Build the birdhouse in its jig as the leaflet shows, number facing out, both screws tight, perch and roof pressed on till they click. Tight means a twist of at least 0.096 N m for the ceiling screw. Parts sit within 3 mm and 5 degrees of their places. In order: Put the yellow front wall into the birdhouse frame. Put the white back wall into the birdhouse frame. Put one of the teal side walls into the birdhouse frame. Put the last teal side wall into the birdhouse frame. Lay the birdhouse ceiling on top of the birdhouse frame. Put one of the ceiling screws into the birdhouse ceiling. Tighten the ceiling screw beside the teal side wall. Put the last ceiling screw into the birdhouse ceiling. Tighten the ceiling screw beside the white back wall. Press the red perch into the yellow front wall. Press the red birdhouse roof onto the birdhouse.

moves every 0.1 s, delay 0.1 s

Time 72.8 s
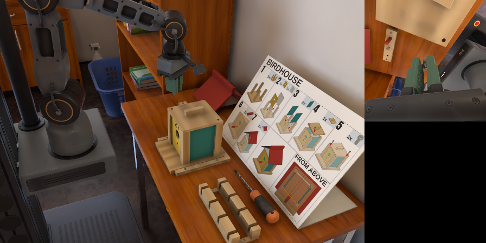C536 R498626466499600501448500415009e412552458

R495509477500485500500
R496509485500491500500
R498507493499495500500
R499505497
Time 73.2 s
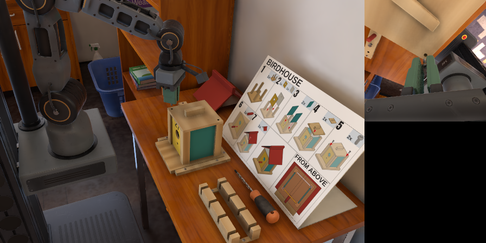C536 R497629457499600500466500406009e411552458

hold
hold
hold
R498501499501501500500
R498503499
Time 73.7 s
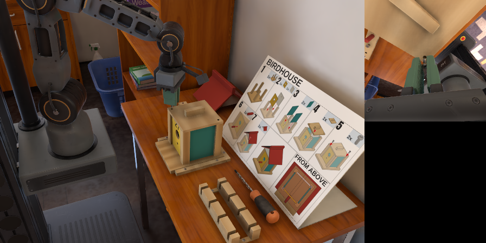C536 R497630457499600500467499406009e412552458

R499504499
R499504499
R499504499501500499500
R498504499
